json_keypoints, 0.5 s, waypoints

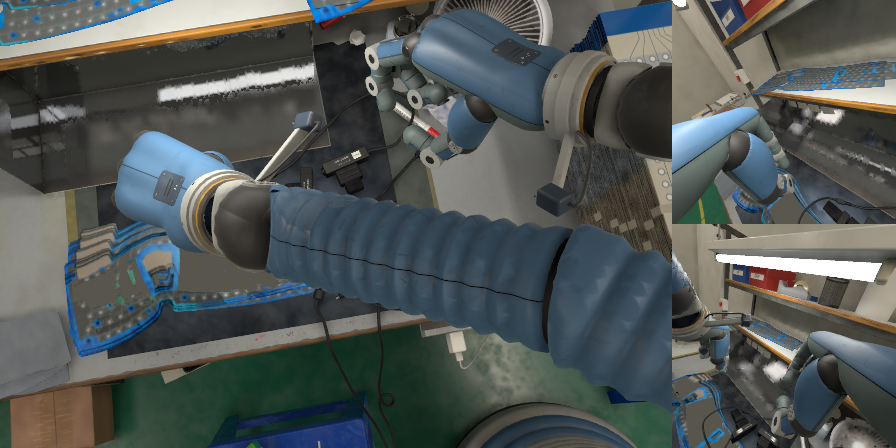R 775 366 369, 4 39 -92, 87 44 22, 12, tips 29 48 176, 32 100 178, 11 70 120, -19 64 107. L 775 636 262, 17 -5 -98, -52 -86 -4, 4, tips 27 -52 197, 30 -92 198, 11 -70 117, -18 -64 105. Camera 495 495 1066, 23 -4 -97, -18 -98 0
{"right": {"points": [770.7, 318.4, 479.4, 761.3, 358.8, 365.7, 788.9, 372.7, 372.8], "thumb": [29.3, 47.6, 176.2], "index": [31.6, 100.4, 178.5], "middle": [10.8, 70.1, 119.8], "ring": [-18.6, 64.3, 106.9]}, "left": {"points": [754.6, 642.1, 380.1, 768.6, 625.8, 261.5, 780.8, 646.0, 262.5], "thumb": [27.4, -51.6, 196.6], "index": [30.0, -92.1, 198.3], "middle": [10.5, -70.1, 117.3], "ring": [-18.4, -64.5, 104.8]}}

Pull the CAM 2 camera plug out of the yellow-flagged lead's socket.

{"right": {"points": [771.2, 317.8, 477.6, 763.1, 359.0, 364.2, 788.7, 371.9, 370.9], "thumb": [29.8, 49.6, 176.1], "index": [31.6, 99.6, 178.5], "middle": [10.2, 70.0, 119.4], "ring": [-18.6, 64.3, 106.7]}, "left": {"points": [754.5, 641.9, 380.3, 767.4, 623.8, 261.5, 782.6, 649.1, 263.0], "thumb": [26.8, -49.8, 197.3], "index": [27.9, -100.2, 199.4], "middle": [10.4, -69.6, 119.9], "ring": [-19.1, -64.5, 106.5]}}
